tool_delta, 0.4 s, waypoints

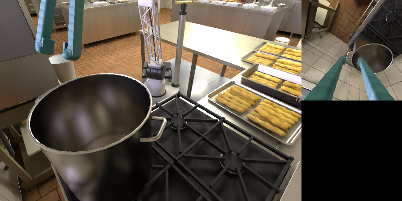R -270 176 460, -22 87 -45, 93 5 -35, 70. Camera 589, -1 63 78, 100 1 0

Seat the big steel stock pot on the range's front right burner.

done
